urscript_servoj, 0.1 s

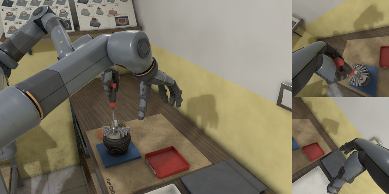R joints 68 111 -45 119 112 -65 13, 515 -335 418, 0 0 -100, 94 35 0, 96, tips 17 -13 122, 29 106 123, 6 107 125, -18 107 121. L joints 122 44 -90 116 95 -98 133, 489 -17 353, 0 -1 -100, -76 -65 1, 25, tips 16 -26 123, 26 -70 125, 6 -64 123, -13 -42 57. Torso joints 723. Base. Camera 223 -862 738, 40 81 -43, 89 -45 -2
servoj([1.1949, 1.9437, -0.7783, 2.0795, 1.9461, -1.1313, 0.2202]) # right
rq_move(0) # right
set_thumb([0.017, -0.013, 0.122]) # right
set_index([0.029, 0.106, 0.123]) # right
set_middle([0.006, 0.107, 0.125]) # right
set_ring([-0.018, 0.107, 0.121]) # right
servoj([2.1290, 0.7603, -1.5655, 2.0250, 1.6575, -1.7087, 2.3201]) # left
rq_move(190) # left
set_thumb([0.016, -0.026, 0.123]) # left
set_index([0.026, -0.070, 0.125]) # left
set_middle([0.006, -0.064, 0.123]) # left
set_ring([-0.013, -0.042, 0.057]) # left
set_torso([0.723])
set_base([0.000, 0.000, 0.0000])

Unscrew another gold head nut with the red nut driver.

servoj([1.1948, 1.9454, -0.7787, 2.0794, 1.9487, -1.1297, 0.2184]) # right
set_index([0.029, 0.106, 0.124]) # right
servoj([2.2989, 0.5788, -1.7256, 1.7824, 1.9933, -1.7729, 2.6263]) # left
rq_move(229) # left
set_thumb([0.018, -0.039, 0.120]) # left
set_index([0.025, -0.060, 0.122]) # left
set_middle([0.006, -0.062, 0.122]) # left
set_ring([-0.013, -0.041, 0.057]) # left
set_base([0.000, 0.000, 0.0003])
